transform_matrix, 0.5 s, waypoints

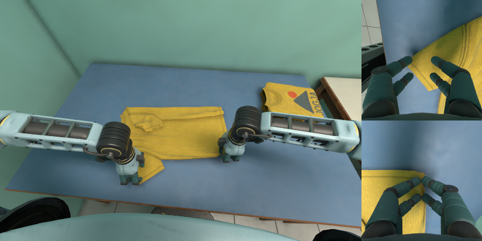R 361 -147 30, 0 0 -100, -99 -14 0, 0, tips 18 -9 131, 19 7 132, -19 7 129, -19 -9 129. L 257 181 40, -7 0 -100, 99 9 -7, 34, tips 19 25 131, 19 -25 131, -19 -25 131, -19 25 131. Base. Head 6 56. Camera 124 7 590, 55 5 -83, 10 -100 0
right matrix: 0.141 -0.990 0.000 0.361 -0.990 -0.141 0.001 -0.147 -0.001 0.000 -1.000 0.030; gripper: 0.000; thumb: 0.018 -0.009 0.131; index: 0.019 0.007 0.132; middle: -0.019 0.007 0.129; ring: -0.019 -0.009 0.129
left matrix: -0.093 0.993 -0.069 0.257 0.996 0.093 -0.002 0.181 0.004 -0.069 -0.998 0.040; gripper: 0.034; thumb: 0.019 0.025 0.131; index: 0.019 -0.025 0.131; middle: -0.019 -0.025 0.131; ring: -0.019 0.025 0.131
base: 0.000 0.000 0.000
head: 0.097 0.978

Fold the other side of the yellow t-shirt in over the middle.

right matrix: 0.135 -0.991 -0.005 0.361 -0.991 -0.135 0.002 -0.147 -0.003 0.005 -1.000 0.030; thumb: 0.018 0.022 0.109; index: 0.019 -0.037 0.092; middle: -0.019 -0.029 0.099; ring: -0.019 0.028 0.100
left matrix: -0.093 0.994 -0.063 0.253 0.996 0.093 -0.003 0.181 0.003 -0.063 -0.998 0.034; gripper: 0.033; middle: -0.019 -0.026 0.132
